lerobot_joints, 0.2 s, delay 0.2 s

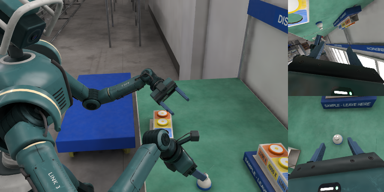R joints 40 61 -47 119 -140 67 46, 519 -271 92, 66 7 -75, 10 -99 0, 72. L joints 35 11 -19 88 -102 63 95, 567 -2 165, 32 -92 -24, 81 14 57, 72. Torso joints 407. Base. Camera 207 -822 704, 22 84 -49, 96 -27 -2
{"right_j1.pos": 40.0, "right_j2.pos": 60.8, "right_j3.pos": -47.2, "right_j4.pos": 118.5, "right_j5.pos": -139.7, "right_j6.pos": 66.7, "right_j7.pos": 45.9, "right_grip.pos": 65, "left_j1.pos": 35.1, "left_j2.pos": 10.8, "left_j3.pos": -19.4, "left_j4.pos": 88.0, "left_j5.pos": -102.1, "left_j6.pos": 63.2, "left_j7.pos": 95.0, "left_grip.pos": 66, "t1.pos": 407.0, "forward.pos": 0.0, "left.pos": 0.0, "turn_left.pos": 0.0}

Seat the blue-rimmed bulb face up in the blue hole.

{"right_j1.pos": 38.6, "right_j2.pos": 55.1, "right_j3.pos": -49.5, "right_j4.pos": 109.0, "right_j5.pos": -143.9, "right_j6.pos": 61.3, "right_j7.pos": 43.2, "right_grip.pos": 57, "left_j1.pos": 35.1, "left_j2.pos": 10.9, "left_j3.pos": -19.4, "left_j4.pos": 88.0, "left_j5.pos": -102.1, "left_j6.pos": 63.2, "left_j7.pos": 95.0, "left_grip.pos": 66, "t1.pos": 407.0, "forward.pos": 0.0, "left.pos": 0.2, "turn_left.pos": 0.0}
